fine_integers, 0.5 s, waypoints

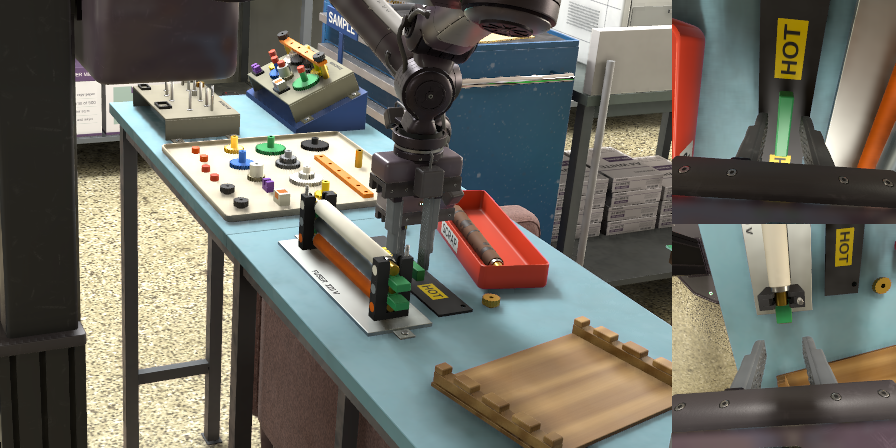R 354 -173 138, 0 0 -100, 100 -1 0, 39. L 456 -5 19, 0 0 -100, -100 1 0, 34. Base. Camera -332 -1357 706, 41 83 -37, 91 -41 6
35416,-17335,13758,-22297,-22114,-35,3873,45615,-482,1931,-22153,22266,-5,3372,0,0,0

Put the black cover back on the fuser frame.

35411,-17331,13760,-22295,-22115,-32,3873,45614,-448,1947,-22153,22266,17,672,2,1,1
